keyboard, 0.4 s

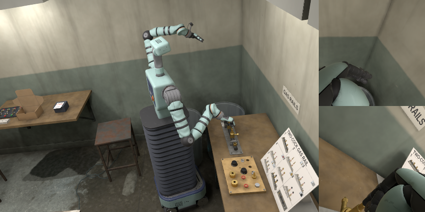R 343 1172 1461, 23 97 -5, 86 -22 -45, 0, tips 18 37 68, 14 41 105, 5 37 62. L 240 689 2021, 76 53 -37, -20 -36 -91, 81, tips 13 10 103, 18 -89 104, 3 -89 105. Base. Camera 1287, -8 53 85, 99 16 0

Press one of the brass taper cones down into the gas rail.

R> f5 w1
